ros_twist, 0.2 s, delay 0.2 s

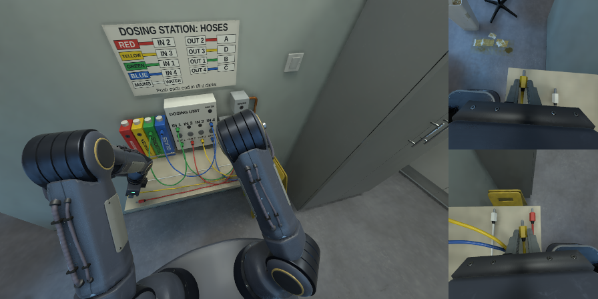R 471 -324 62, 5 -50 -86, -100 -8 0, 16. L 469 315 62, 0 50 -87, 100 -1 0, 16. Base. Camera 51 -20 706, 66 -17 -73, -25 -97 0

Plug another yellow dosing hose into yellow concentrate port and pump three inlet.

right_twist: {linear: {x: -0.052, y: 0.068, z: 0.195}, angular: {x: -0.03, y: -0.01, z: 0.70}}
right_gripper: {position: 0.000}
left_twist: {linear: {x: -0.047, y: -0.067, z: 0.193}, angular: {x: 0.03, y: -0.02, z: -0.11}}
left_gripper: {position: 0.000}
cmd_vel: {linear: {x: 0.000, y: 0.000}, angular: {z: 0.00}}
